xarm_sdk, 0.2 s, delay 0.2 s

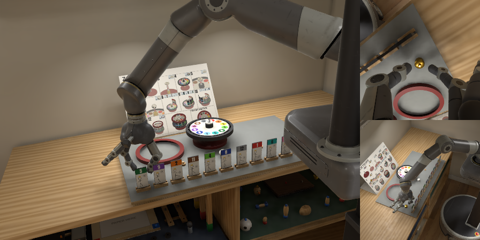R 451 536 821, 2 3 -100, 48 88 4, 39, tips 0 -32 176, 30 125 157, 0 30 178, -30 122 159. Base. Camera -548 529 1414, 91 -13 -40, -17 -98 -7
arm.set_servo_cartesian([450.8, 535.5, 820.6, 177.9, 0.1, 151.5])
arm.set_gripper_position(215)
arm.move_thumb(0.0, -32.0, 176.1)
arm.move_index(30.3, 125.1, 156.7)
arm.move_middle(0.0, 29.8, 178.0)
arm.move_ring(-30.3, 122.1, 159.3)
base.move(0.0, 0.0, 0.0)

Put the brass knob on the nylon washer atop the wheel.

arm.set_servo_cartesian([451.3, 536.5, 797.6, 177.7, -0.1, 151.0])
arm.set_gripper_position(154)
arm.move_thumb(0.0, -24.0, 176.1)
arm.move_index(30.3, 124.8, 156.6)
arm.move_middle(0.0, 22.4, 178.0)
arm.move_ring(-30.3, 125.1, 157.3)
